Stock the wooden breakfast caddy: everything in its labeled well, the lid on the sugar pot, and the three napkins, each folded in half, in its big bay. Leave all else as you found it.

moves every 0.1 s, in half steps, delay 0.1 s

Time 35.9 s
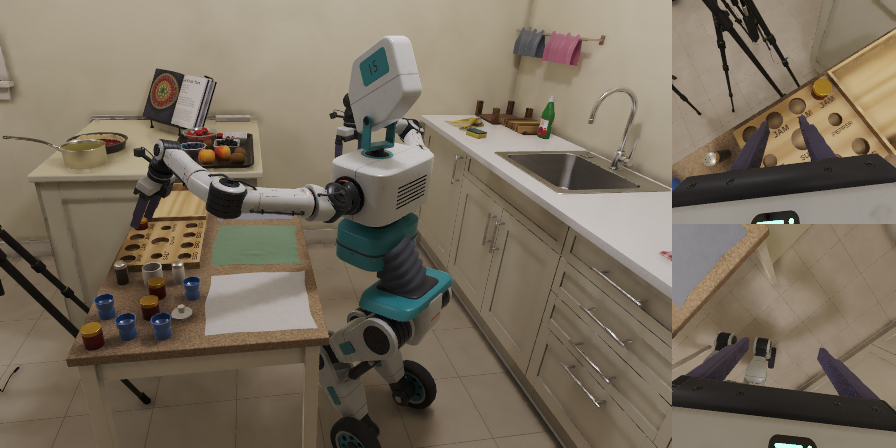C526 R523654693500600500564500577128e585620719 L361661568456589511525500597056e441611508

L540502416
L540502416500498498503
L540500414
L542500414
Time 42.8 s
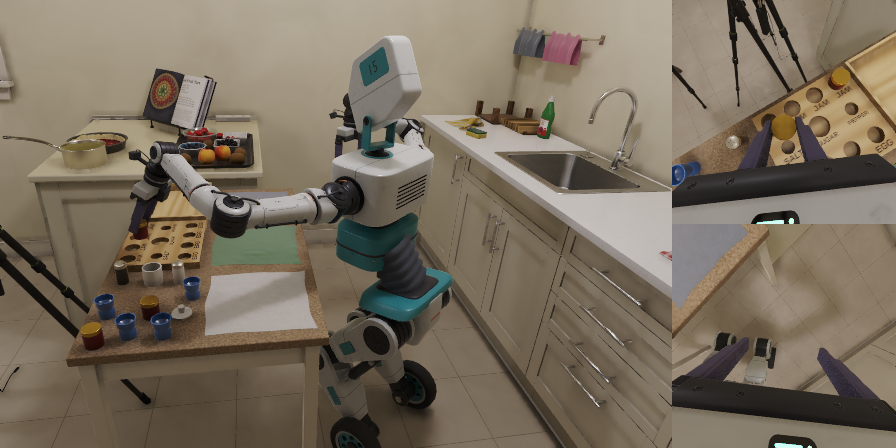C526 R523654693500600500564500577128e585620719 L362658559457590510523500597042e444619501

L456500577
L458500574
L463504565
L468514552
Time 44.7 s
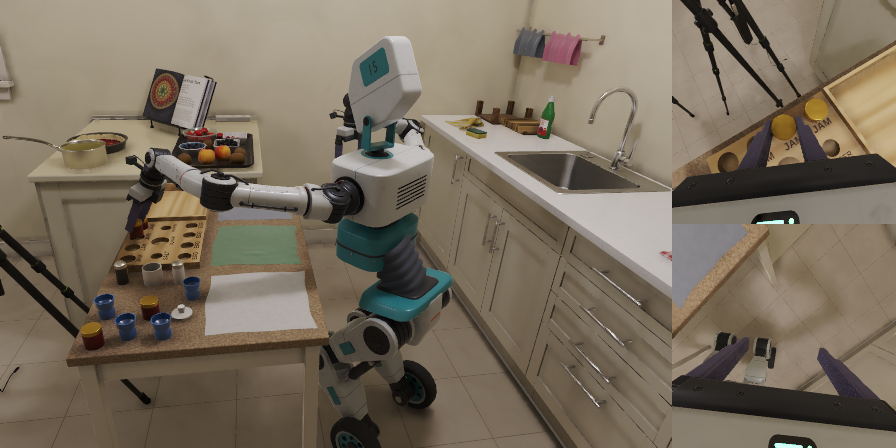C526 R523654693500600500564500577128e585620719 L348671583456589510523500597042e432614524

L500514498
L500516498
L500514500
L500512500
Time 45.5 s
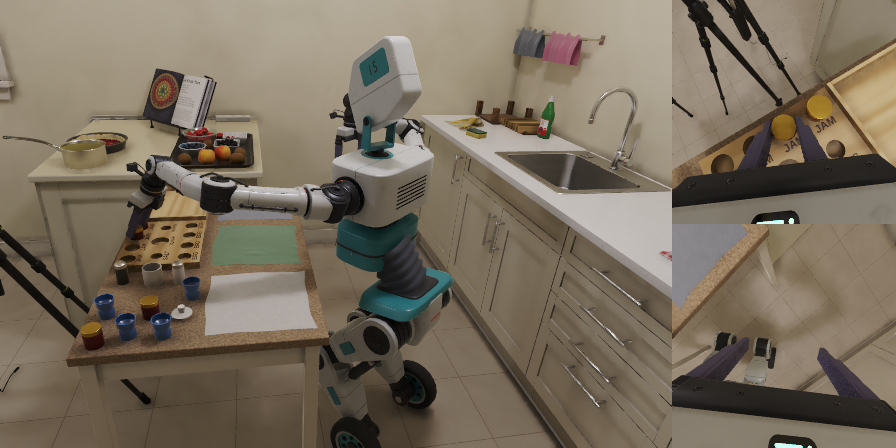C526 R523654693500600500564500577128e585620719 L348677582456589510523500597042e432616524

hold
L500500500
hold
L500500500500500500514
L500500500500500500510
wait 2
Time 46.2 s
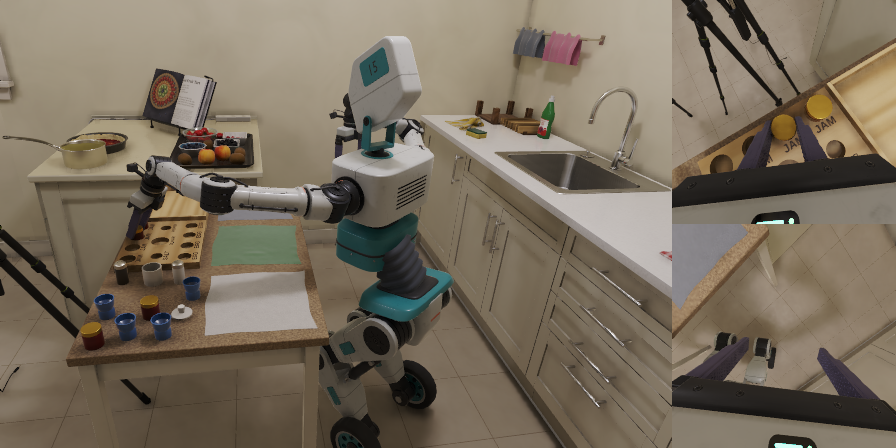C526 R523654693500600500564500577128e585620719 L348677583456589510523500597042e432616524

hold
hold
hold
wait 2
L500496500
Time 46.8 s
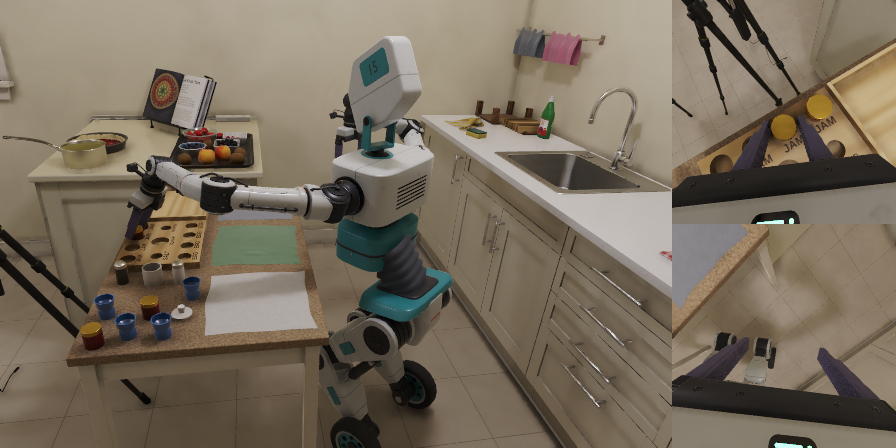C526 R523654693500600500564500577128e585620719 L348677583456589510523500597052e432616524

L500488500
L500478500
L500470500
L500460500
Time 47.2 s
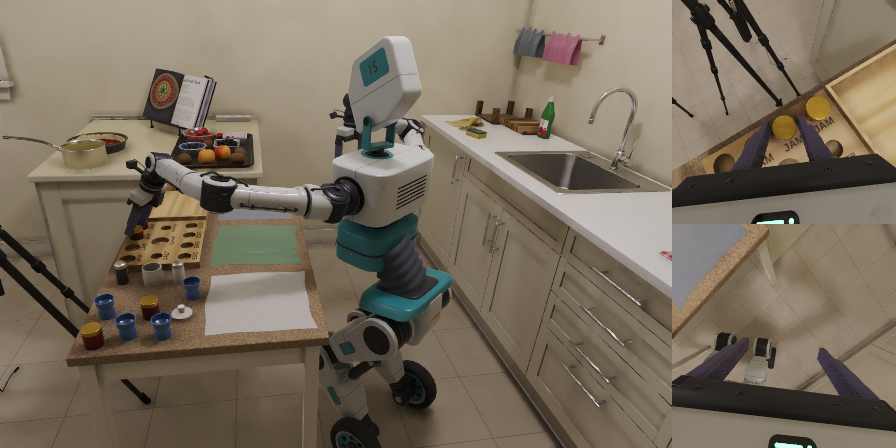C526 R523654693500600500564500577128e585620719 L348674583456589510523500597052e432616524

L502452498
L506454487
L512460476500498500500e511484480
L521472456500496500500
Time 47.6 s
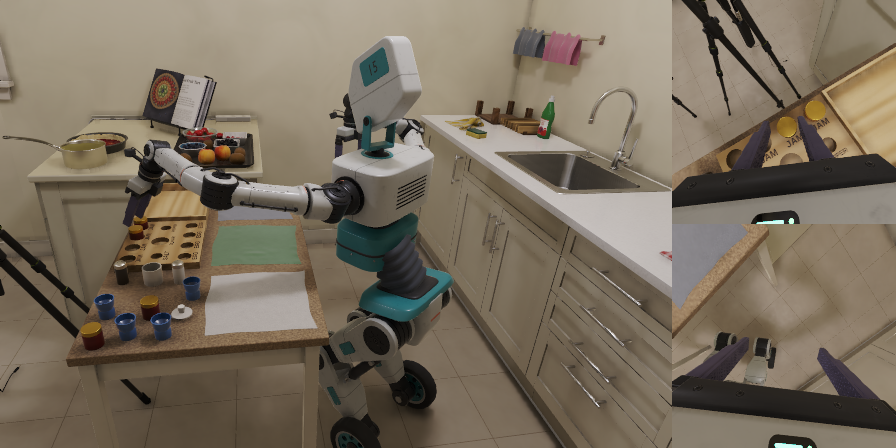C526 R523654693500600500564500577128e585620719 L349664581456589510523500597052e433613523

L528484438500494500504
L534494425500492500500
L537500422500492498500
L539502420500492498497
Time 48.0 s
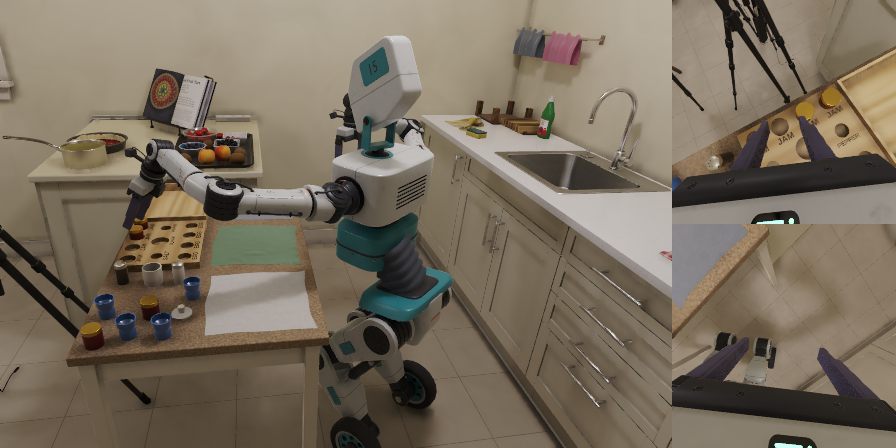C526 R523654693500600500564500577128e585620719 L356661567455589508518500598056e438614512

L539500418498492498500
L539500418498492498500
L539500418500494498508
L539502418500494498500
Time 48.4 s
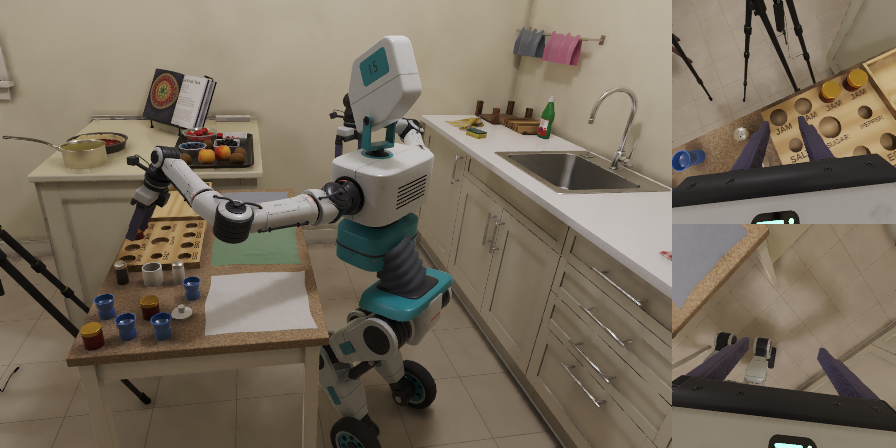C526 R523654693500600500564500577128e585620719 L364661549455589505512500599053e446622498

L539502418500492498500
L539500420500492500500
L539500418500492500500e542548470
L539502418498492498500
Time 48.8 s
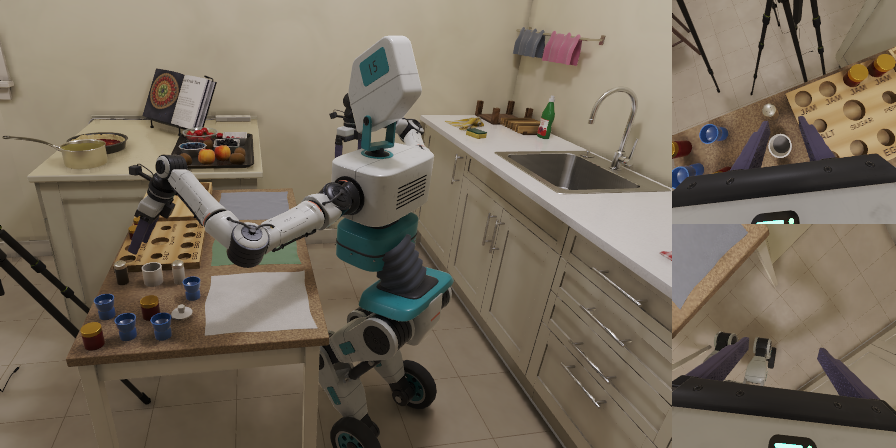C526 R523654693500600500564500577128e585620719 L373661530455589503507500600054e456631488

L537502421498492498500
L537500419500492498500
L539500418500492498500e538540485
L539502418498492500505e540532485
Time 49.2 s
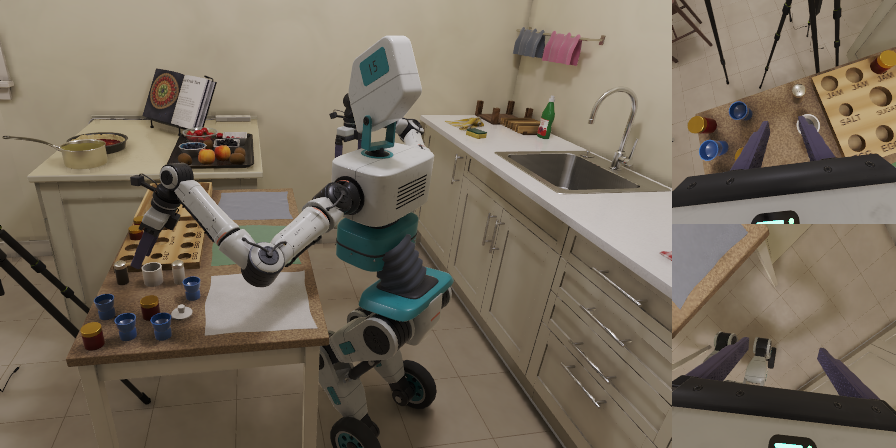C526 R523654693500600500564500577128e585620719 L381661512455589501501499600054e465641483

L537502422500492500500e547514480
L536504427500492498500e551500477
L531508436500494500500e551496479
L522516452498496500500e546494482
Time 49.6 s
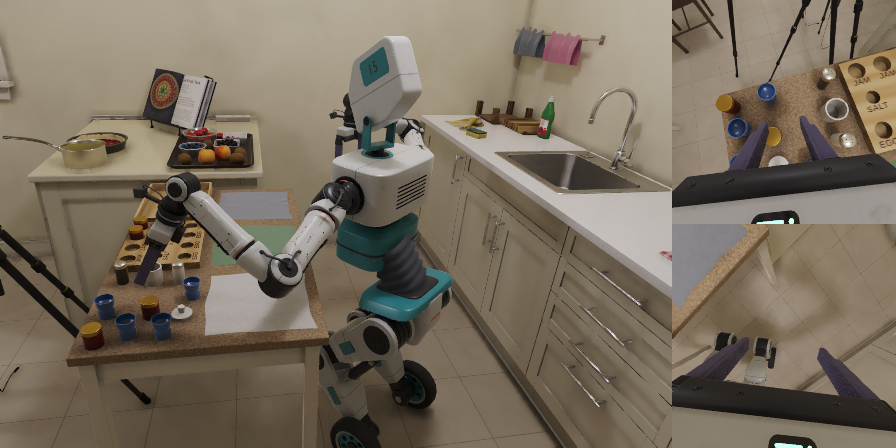C526 R523654693500600500564500577128e585620719 L389661495455589498495500600059e476646478

L513518467498498500497
L505516485500498500500
L501514496
hold
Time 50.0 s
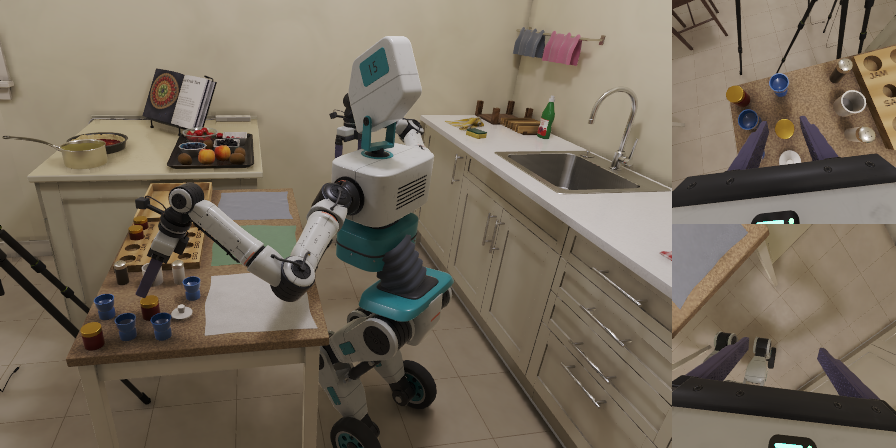C526 R523654693500600500564500577128e585620719 L392665489455589497494500600059e483646476

hold
L500500500
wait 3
L500504500
L500508500
L500516500
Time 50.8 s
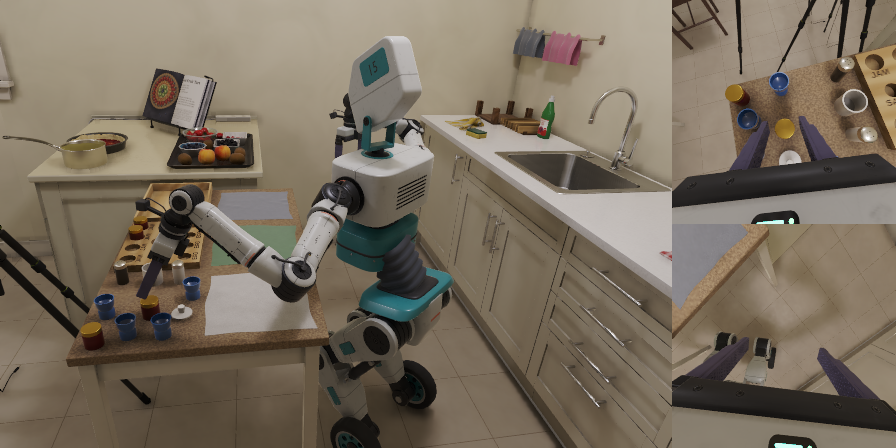C526 R523654693500600500564500577128e585620719 L392666489455589497494500600056e484646476

L500522502
L500526500
L500528500
L500530500
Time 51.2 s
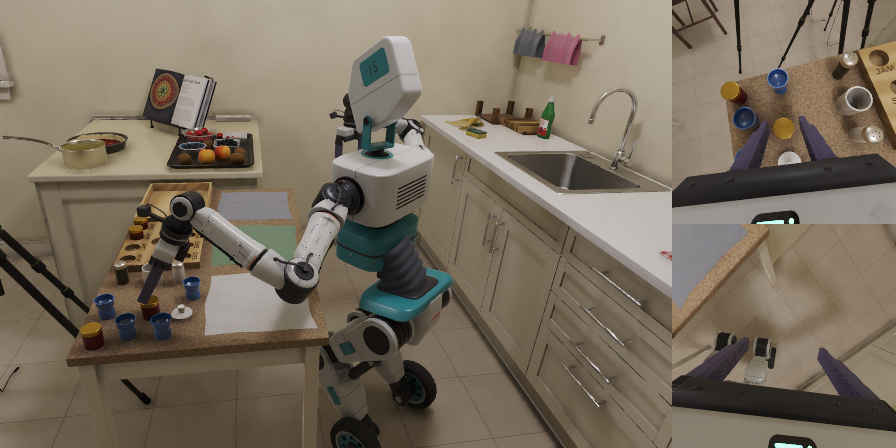C526 R523654693500600500564500577128e585620719 L392670490455589497494500600056e486647475

L500530500e510510500
L500524500e505514503
L502520500e506508501
L500514500e506502499
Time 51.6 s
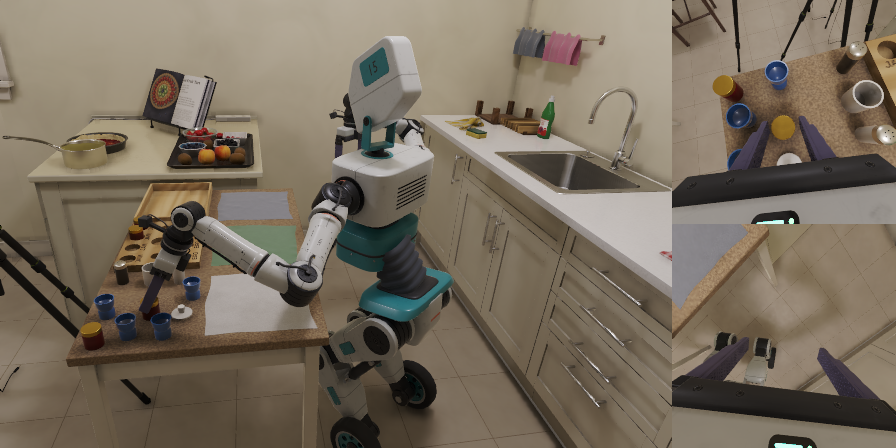C526 R523654693500600500564500577128e585620719 L392677489455589497494500600056e488649475

L500508500e504500499
L500504500e500504502
Le502500500
hold
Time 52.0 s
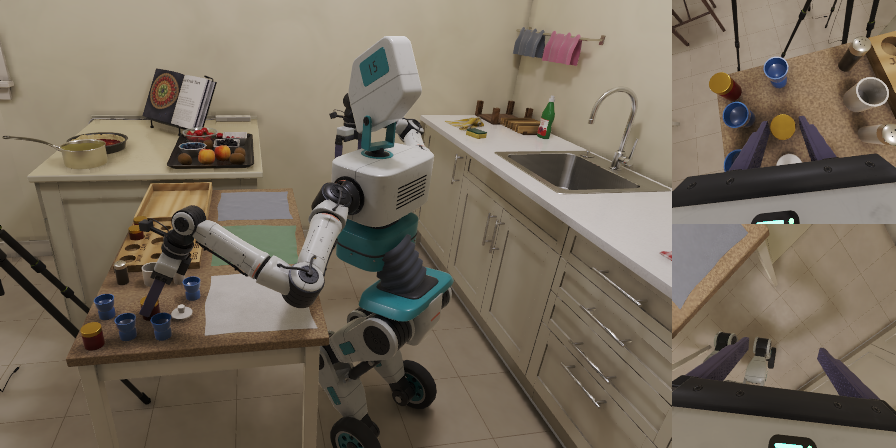C526 R523654693500600500564500577128e585620719 L392679489455589497494500600056e489650475

hold
L500500500500500500496
L500500500
hold
hold
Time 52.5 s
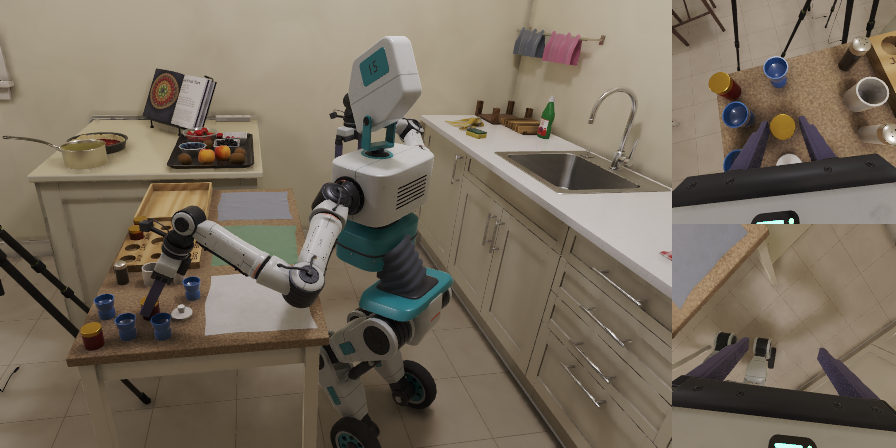C526 R523654693500600500564500577128e585620719 L392679489455589497494500600056e489649475

L500500500500500500496
hold
L500500500500500500496
hold
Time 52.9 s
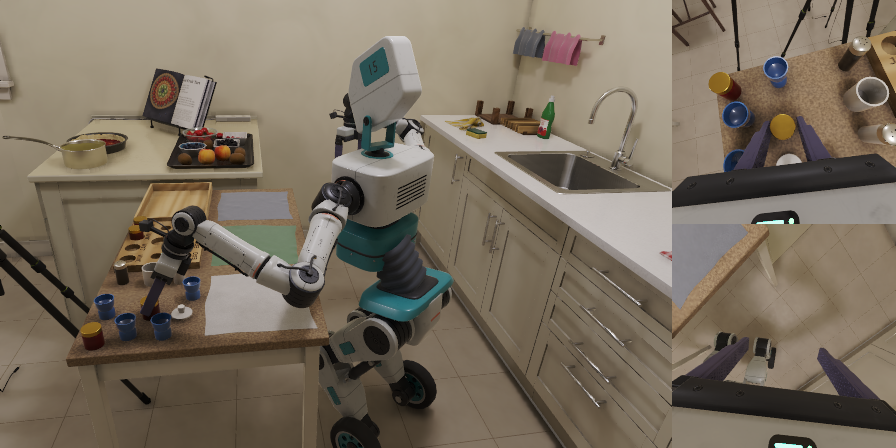C526 R523654693500600500564500577128e585620719 L392679489455589497494500600048e489649475

L500500500500500500496
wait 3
L500496500500500500496
L500490500
L500482500
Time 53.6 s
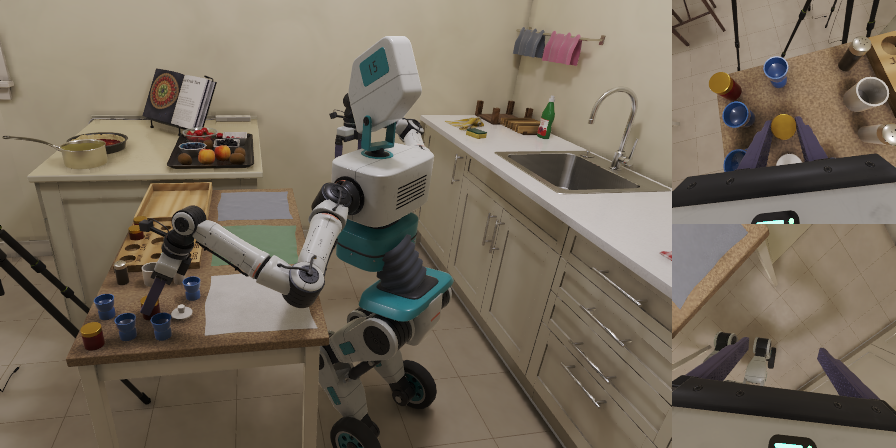C526 R523654693500600500564500577128e585620719 L392679489455589497494500600042e489649475

L500472500
L500460500e480494503
L500450500
L498444502
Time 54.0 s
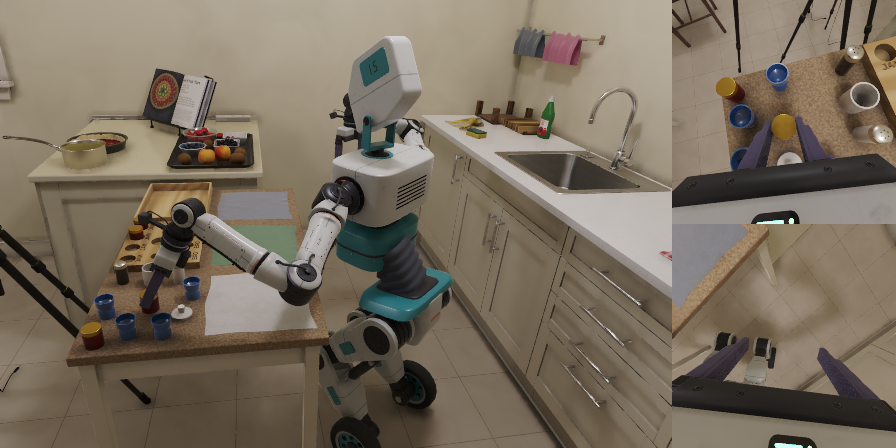C526 R523654693500600500564500577128e585620719 L392673489455589497494500600042e487648475

L495444509
L488452522500502500500
L478466538500504500500
L469480556500504500500e452480514
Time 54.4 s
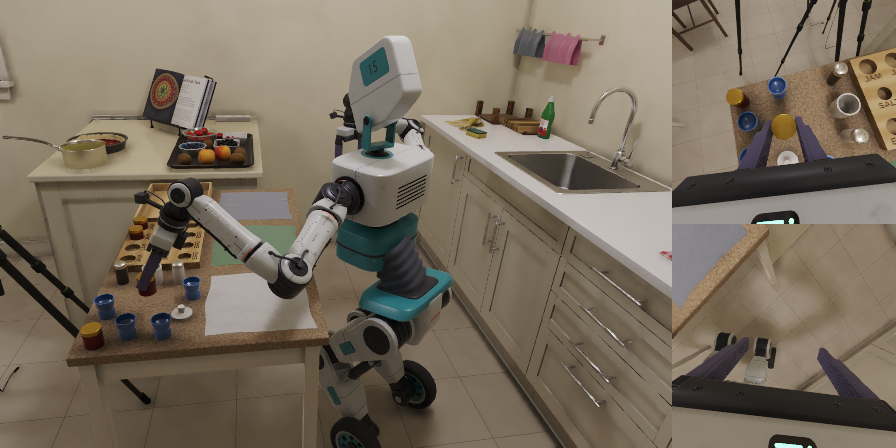C526 R523654693500600500564500577128e585620719 L391661492455589498494500600042e481643476

L463490569500506500500
L459498578500508500500
L457500581500508500500
L455500581500506500500
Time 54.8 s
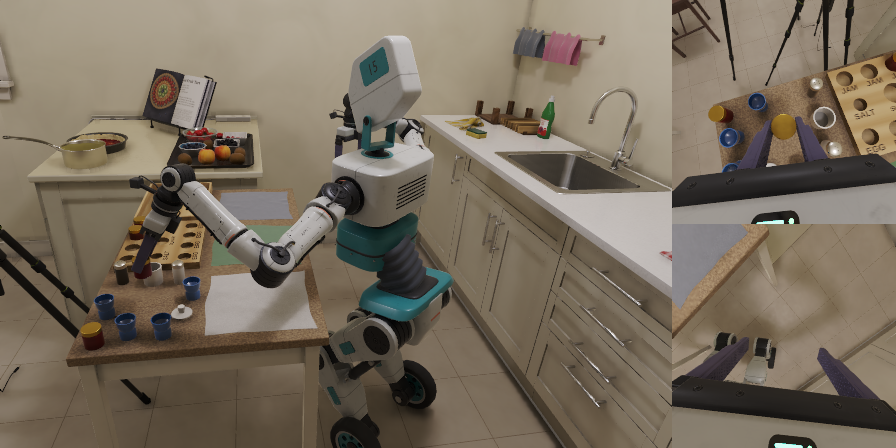C526 R523654693500600500564500577128e585620719 L383658506455589499499500600042e470638479

L455498581500506502500
L457498581500508502500
L457500581500508500500
L455500581500508500500
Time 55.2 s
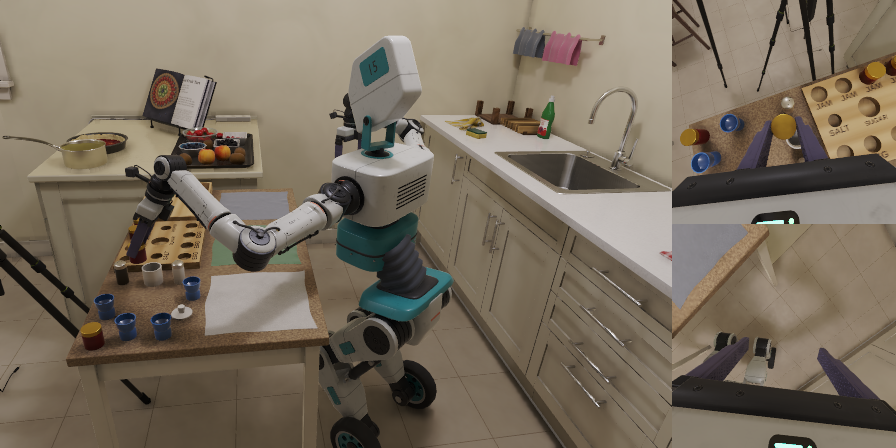C526 R523654693500600500564500577128e585620719 L373658524455589501504500600042e459631486

L455498581500508502500
L457498581500506502500
L457498581500506502500
L457498581500508502500e459472554
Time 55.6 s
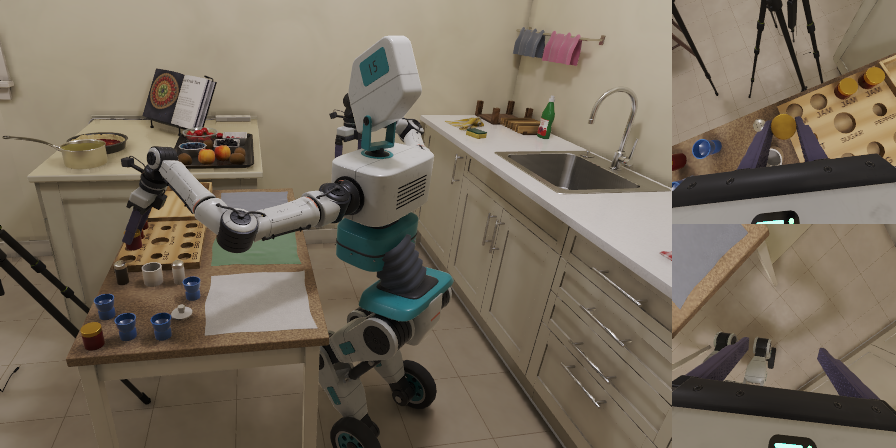C526 R523654693500600500564500577128e585620719 L363658542456590504509500600042e448625496

L459500578500508502500e461474556
L463504569502506502500e468480550
L469516556500504502500
L478526538500504502500
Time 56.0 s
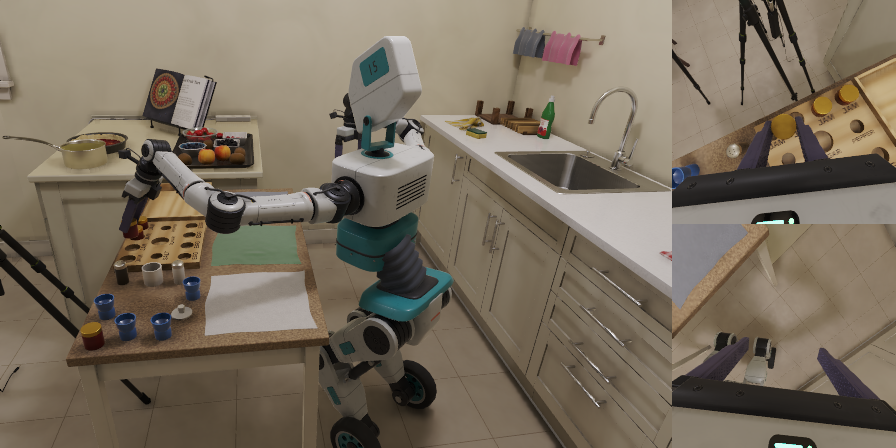C526 R523654693500600500564500577128e585620719 L354659560456590506514500599042e439619508

L490536522
L495540509
L498536502
L500526498
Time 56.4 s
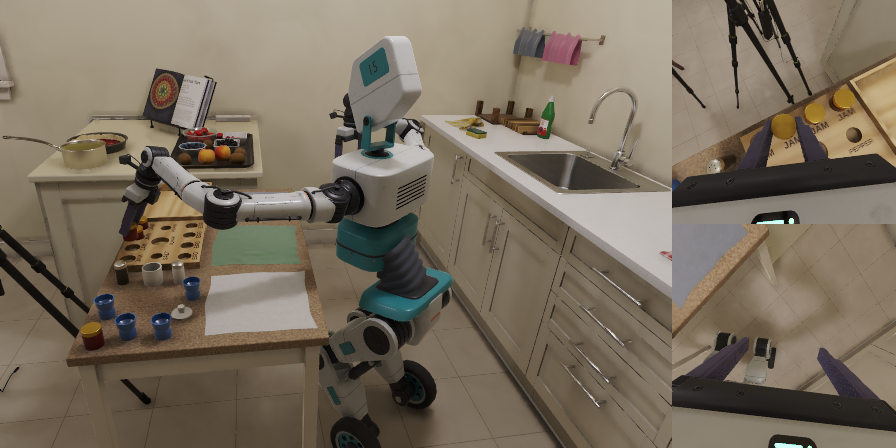C526 R523654693500600500564500577128e585620719 L351666565455589507516500599042e437620512

L502516498
L502508498
L500502500
hold
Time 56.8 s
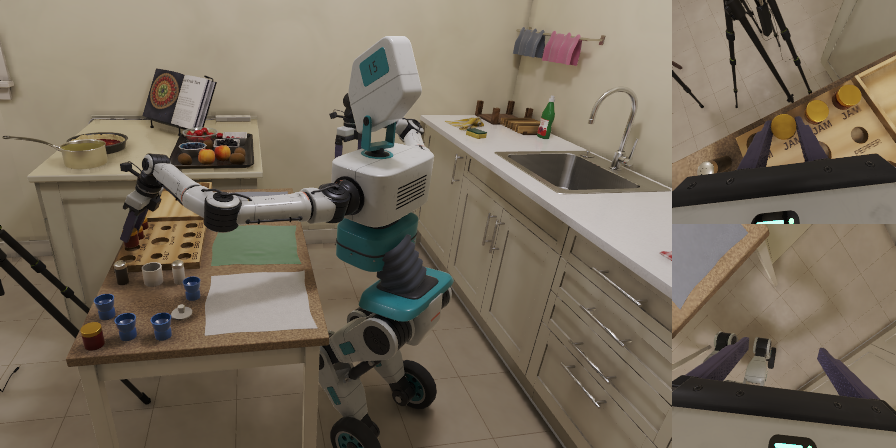C526 R523654693500600500564500577128e585620719 L351671565455589507516500599042e437622511

hold
L500500500
L500502500
L502506500
L502510500
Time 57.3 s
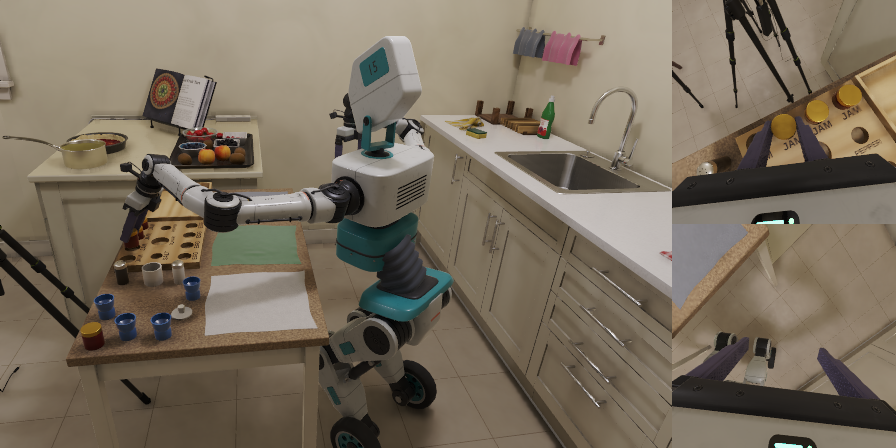C526 R523654693500600500564500577128e585620719 L351671565455589507516500599042e437622511

L500512500
L500514500
L502514500
L500514500
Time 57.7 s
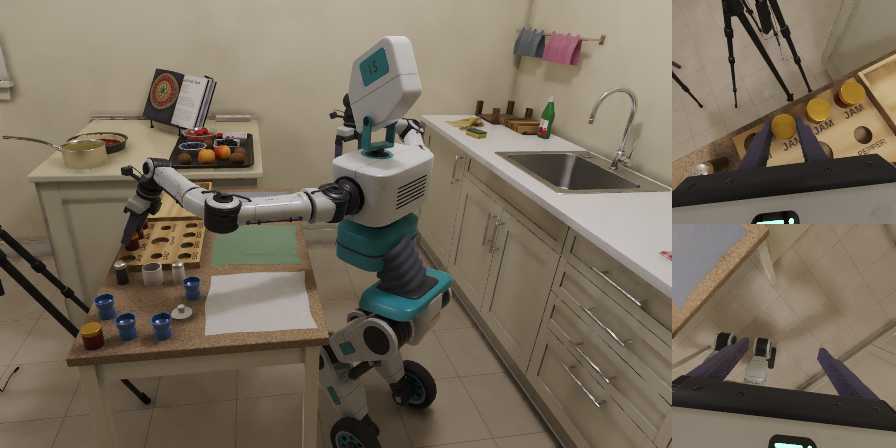C526 R523654693500600500564500577128e585620719 L351674565455589507516500599042e437622511

L500512500
L500510500
L500506500
L500504500
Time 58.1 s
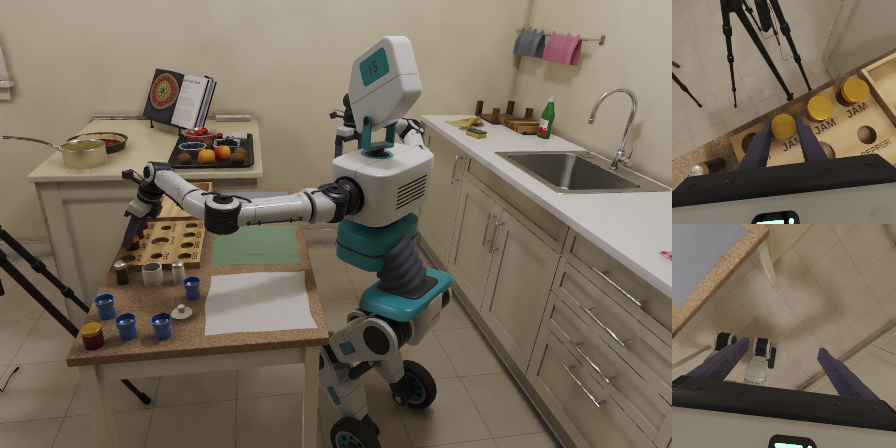C526 R523654693500600500564500577128e585620719 L351677565455589507516500599042e437623510

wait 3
L500500500500500500514
L500500500500500500510
hold
hold
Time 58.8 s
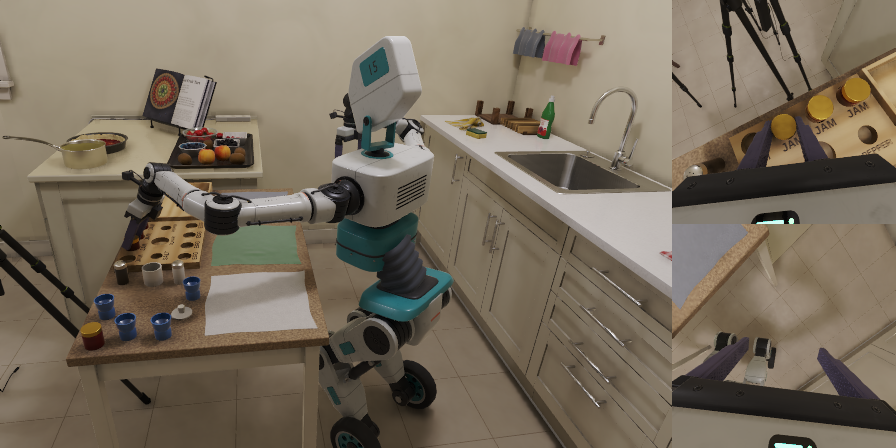C526 R523654693500600500564500577128e585620719 L351677565455589507516500599042e437623510

hold
hold
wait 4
L500496500
L500488500
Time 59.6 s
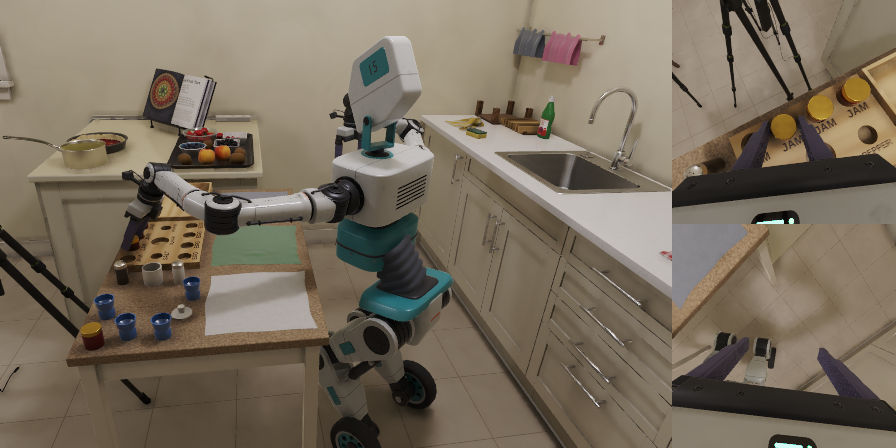C526 R523654693500600500564500577128e585620719 L351677565455589507516500599052e437623510

L500478500
L500470500
L500460500
L502452498
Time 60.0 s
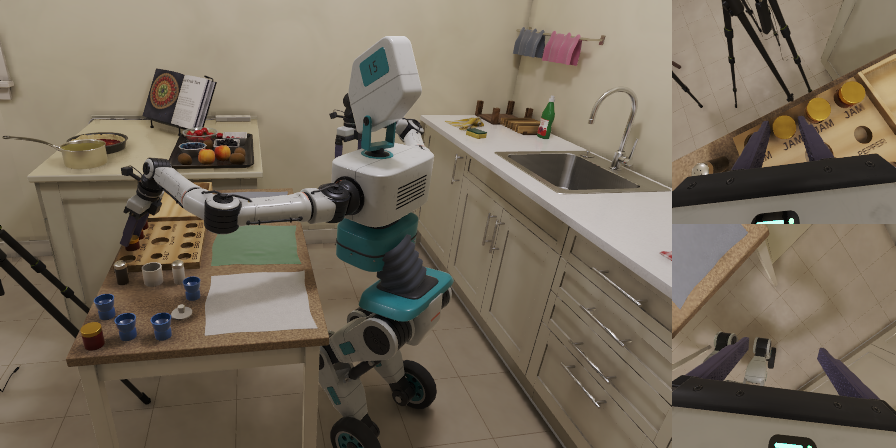C526 R523654693500600500564500577128e585620719 L351673565455589507516500599052e437622511

L504454485500498500500
L505460469500494500500
L507474448500492498500
L511484433500490498500
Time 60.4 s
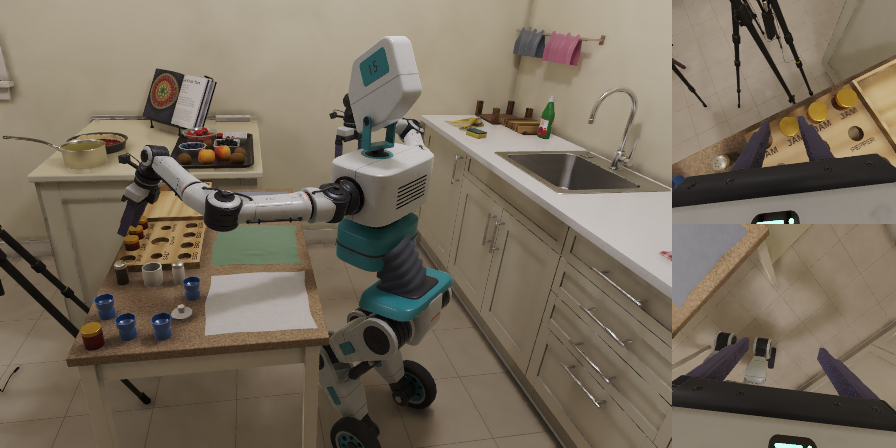C526 R523654693500600500564500577128e585620719 L352663562455589506514500599052e438621510

L514494418500488498500
L515498412500486500500
L516500408500486500500
L516502408500486498505
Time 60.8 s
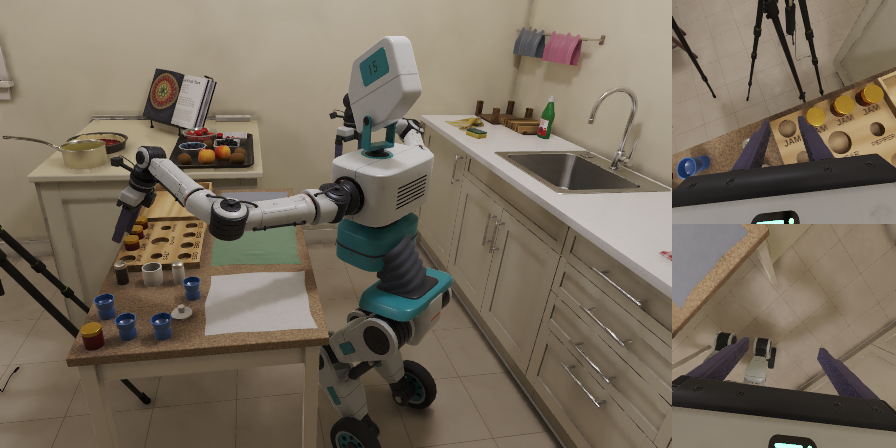C526 R523654693500600500564500577128e585620719 L355661545455590503505500600052e443623501

L514502408500486498500
L515500410500486498500
L517500410500486498500
L515500410498484500500
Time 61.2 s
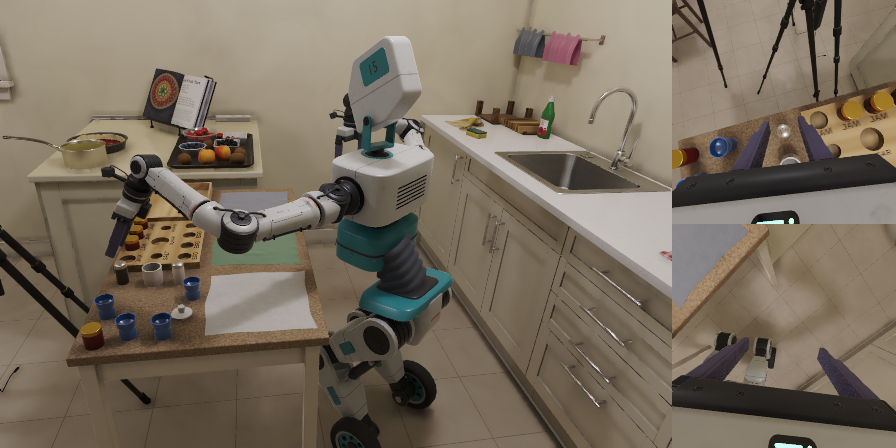C526 R523654693500600500564500577128e585620719 L358661524456590498495500600056e450626493

L514500408498484500497
L516500408500486500500
L517500410500486500500
Re498500500 L515500410498486500500e520518486
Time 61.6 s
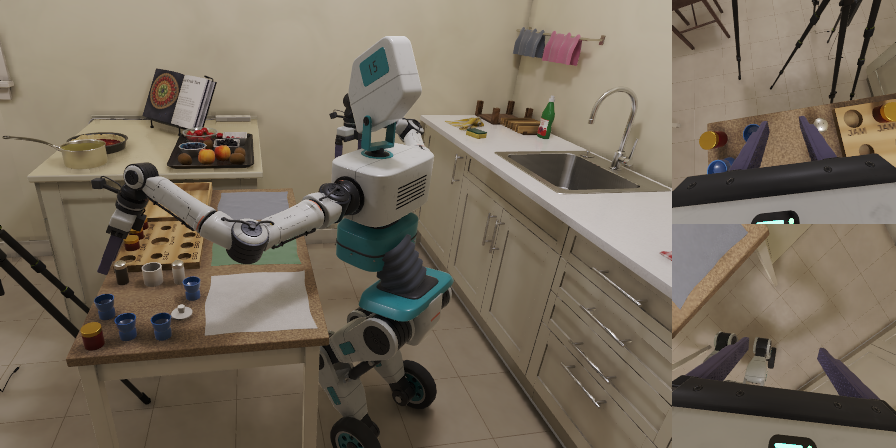C526 R523654693500600500564500577128e585620719 L362661504457590493484500599054e457629487

L514500408498486500500
L515500410500486500500
L517502410498486500500
L517502412498486502505
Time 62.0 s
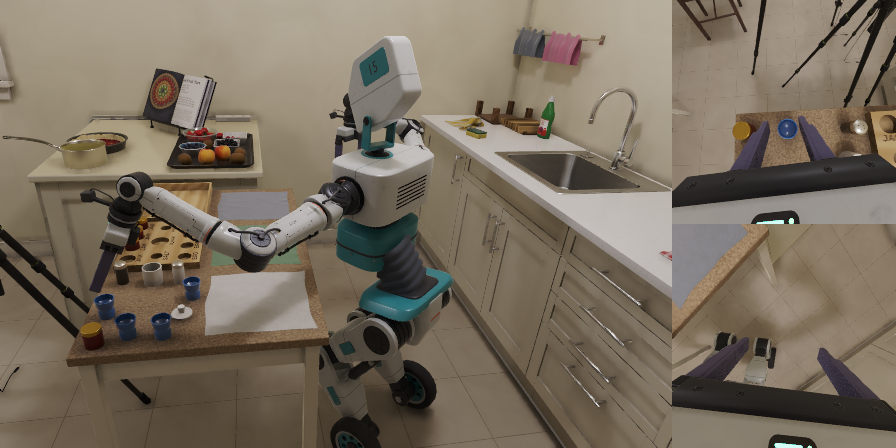C526 R523654693500600500564500577128e585620719 L365661484458590489473500596054e461633484

L514504416498486502500
L512508427498488500500
L509514446498492500500
L506518464500494502505
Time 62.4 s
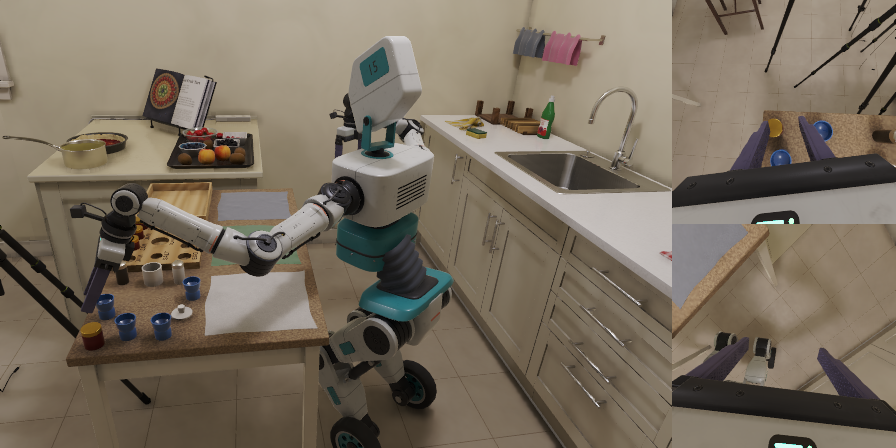C526 R523654693500600500564500577128e585620719 L368662466458590484464500593054e464634482

L503518483500496502497
L501514496e500512500
L500506500e498506500
hold
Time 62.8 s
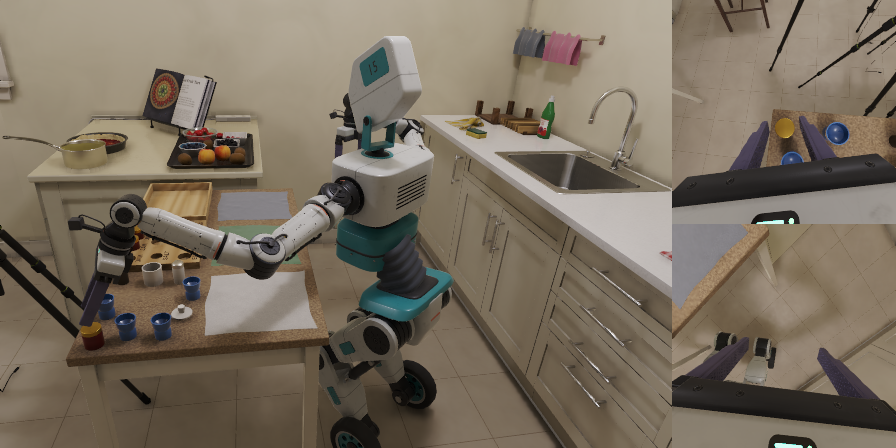C526 R523654693500600500564500577128e585620719 L369665461458589483461500592056e466636482

L500500500
hold
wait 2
L500504500
L500508500
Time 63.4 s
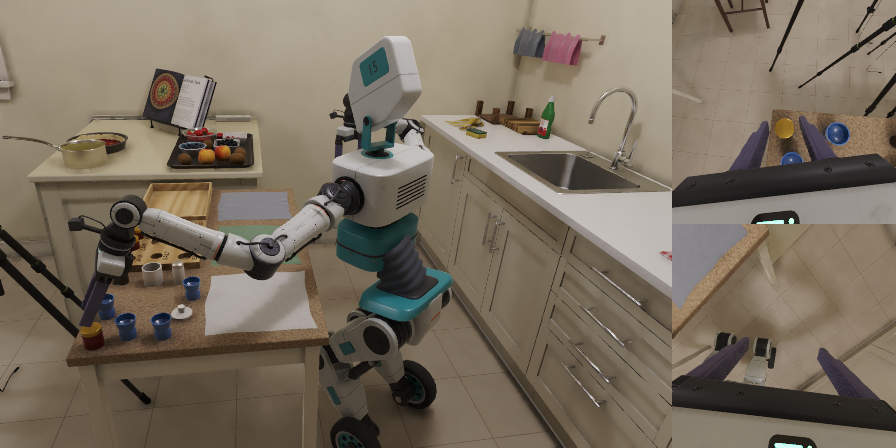C526 R523654693500600500564500577128e585620719 L369666461458589483461500592056e466635482

L500516500
L500522500
L500526500
L500530498
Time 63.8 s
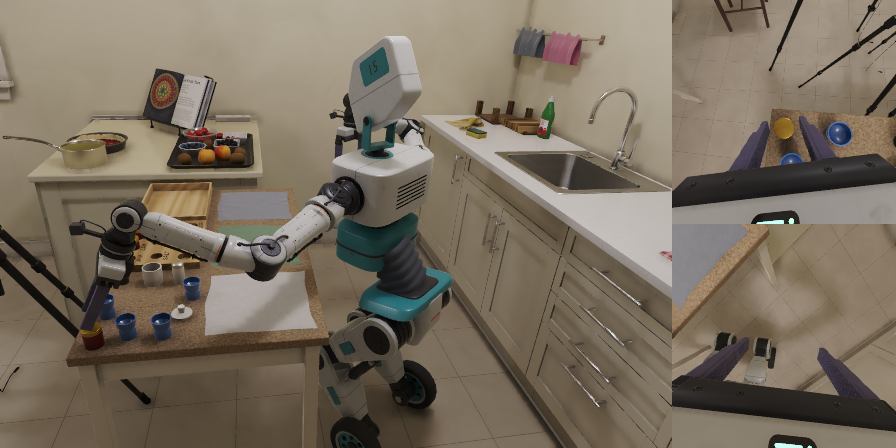C526 R523654693500600500564500577128e585620719 L369669461458589483461500592056e467636481

L500530500
L500528500
L500524500
L502522500
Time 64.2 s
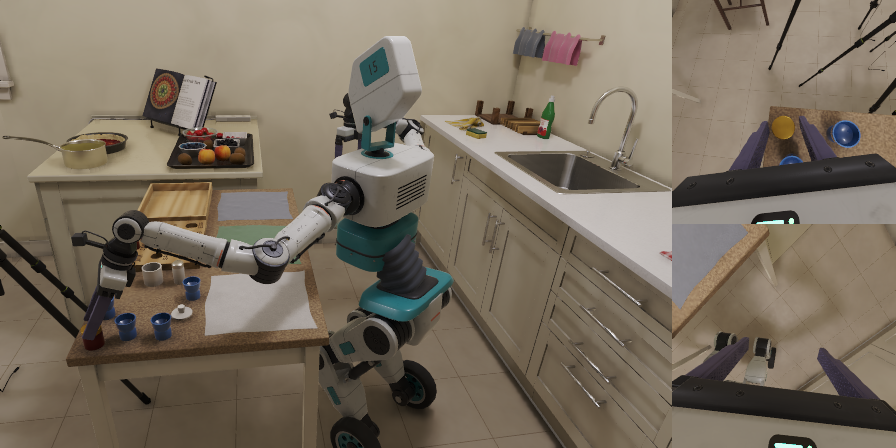C526 R523654693500600500564500577128e585620719 L369675461458589483461500592056e469637480

L500514500
L500508500
L500504500e498508502
hold
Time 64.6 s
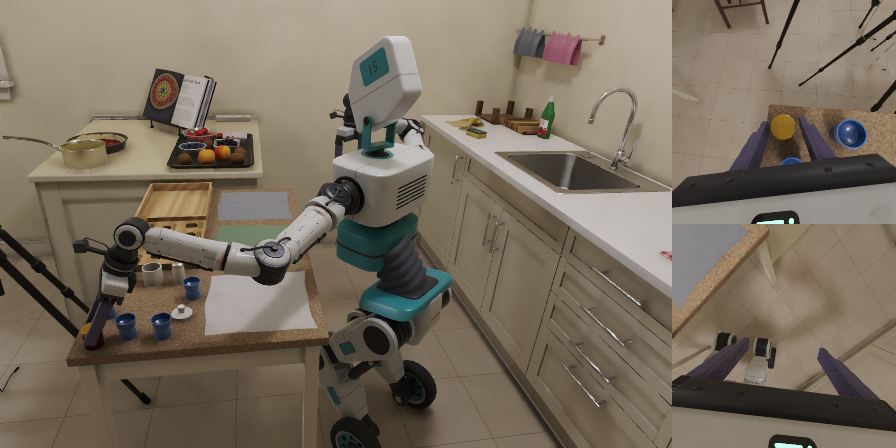C526 R523654693500600500564500577128e585620719 L369679461458589483461500592056e470638480

hold
hold
L500500500500500498496
hold
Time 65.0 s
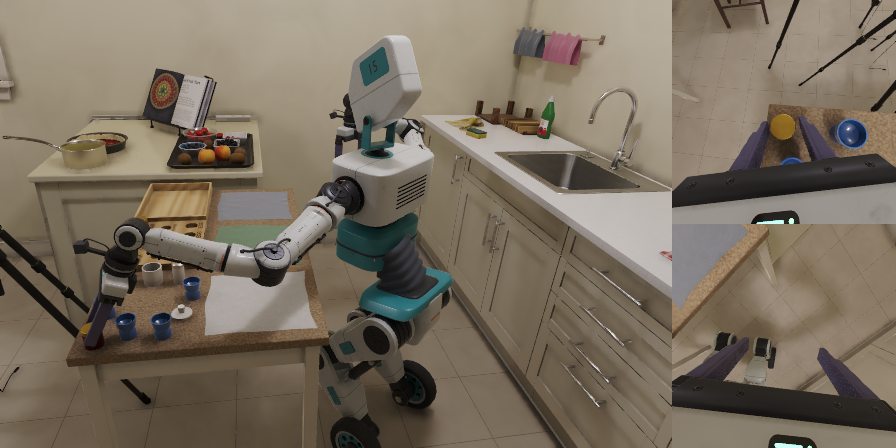C526 R523654693500600500564500577128e585620719 L369679461458589483461500592056e470639480

hold
hold
hold
L500500500500500502496
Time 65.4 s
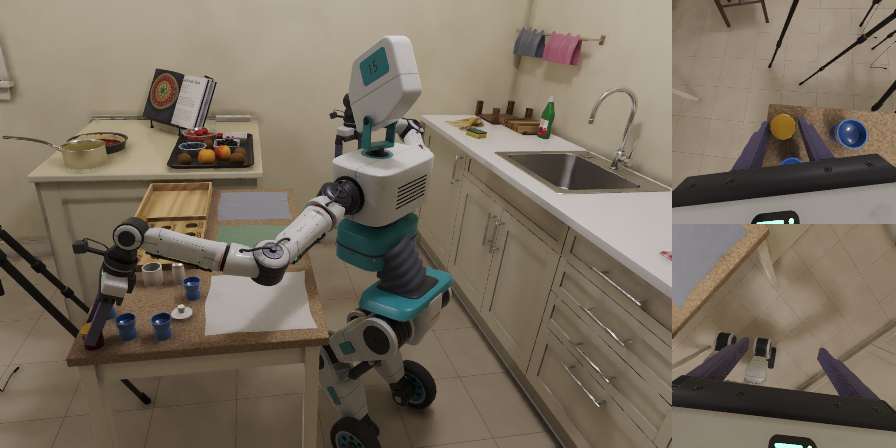C526 R523654693500600500564500577128e585620719 L369679461459589483461500592052e469638480

hold
L500500500500500500496
hold
L500500500500500500496
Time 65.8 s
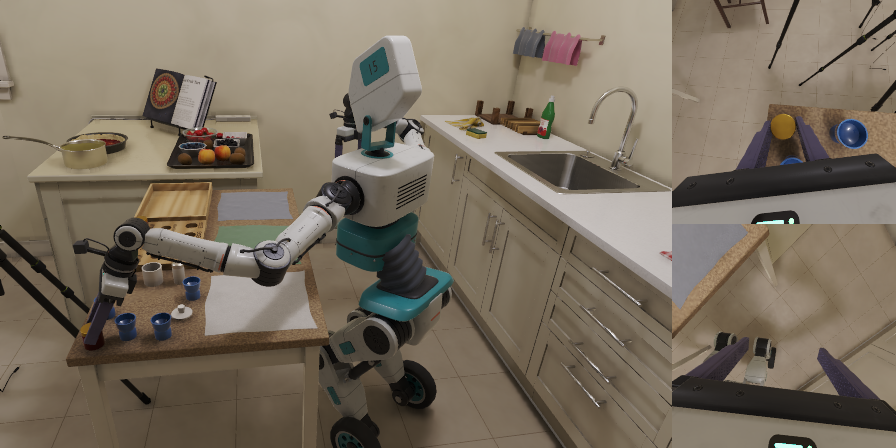C526 R523654693500600500564500577128e585620719 L369679461458589483461500592044e470638480

hold
L500500500500500500496
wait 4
L500496500
L500490500
L500480500
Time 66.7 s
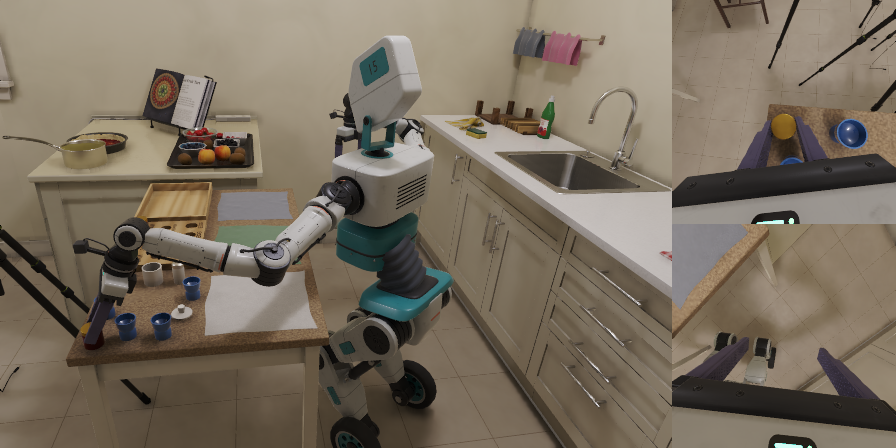C526 R523654693500600500564500577128e585620719 L369679461458589483461500592042e470638480

L500472500
L500460500
L500450500
L499442504
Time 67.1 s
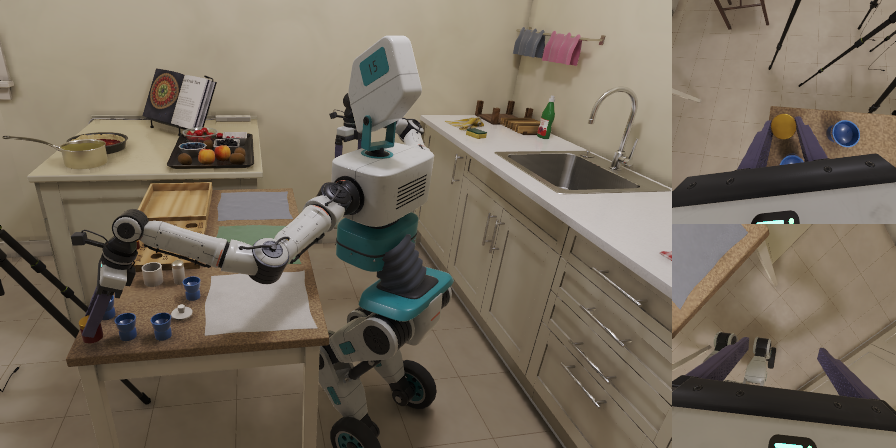C526 R523654693500600500564500577128e585620719 L369672461458589483461500592042e468637481

L498442511498502500500
L497454527498504498500
L493468544500506498500
L487480565500510500500
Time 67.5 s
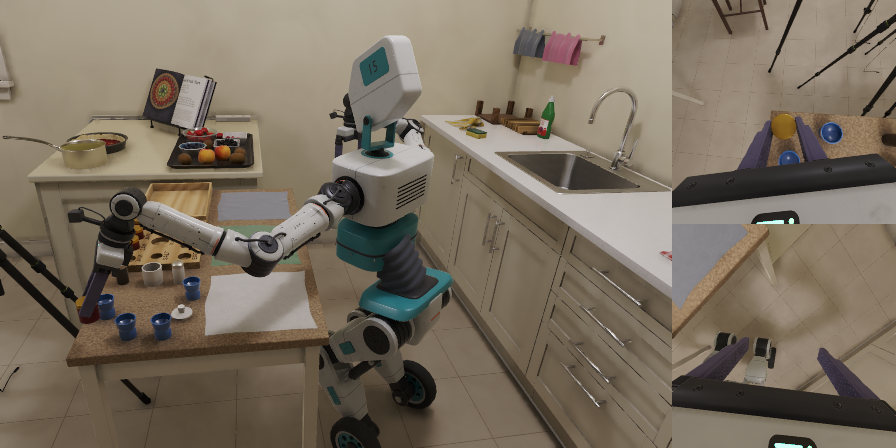C526 R523654693500600500564500577128e585620719 L369661464458589483463500593042e464634482

L486492582500512500500
L485498590502514498500
L484500592502514498500
L484500592502514500500
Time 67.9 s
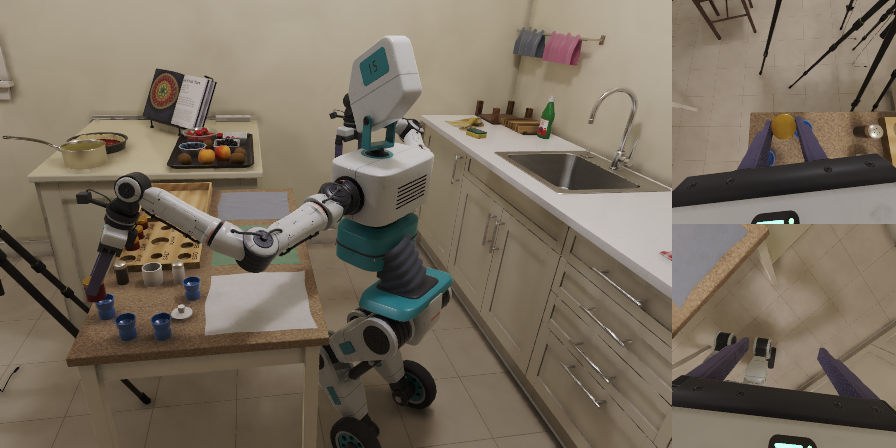C526 R523654693500600500564500577128e585620719 L366658480457589487471501596042e461632484

L484500594502514500500
L484500592500514500500
L484498592500514500500
L484498594502514500500
